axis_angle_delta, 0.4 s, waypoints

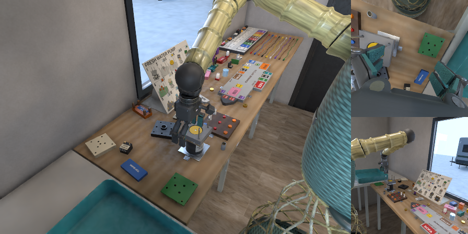R 554 127 200, -1 -1 -100, 4 100 -1, 112. Base. Camera 283 644 744, 41 -66 -63, -85 -53 0

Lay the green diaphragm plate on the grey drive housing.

position: -2.7 10.1 -10.5; rotation: 0.47 -0.29 0.83 1.2
